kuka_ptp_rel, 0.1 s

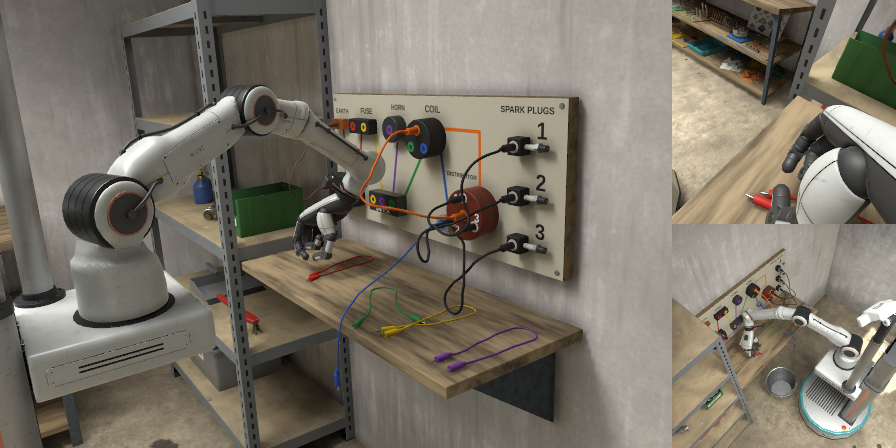R joints -18 62 60 8 92 -120, 602 308 804, -31 -14 -94, -24 97 -7, 7, tips 24 46 154, 25 88 157, 9 62 105, -14 57 94, -30 56 84. Torso joints 512. Base. Camera -118 -1049 1315, 49 83 -26, 85 -52 -7

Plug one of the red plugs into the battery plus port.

PTP_REL {A1 0.14, A2 2.15, A3 -3.24, A4 -0.90, A5 1.58, A6 -0.69}
GRIP(7.7)
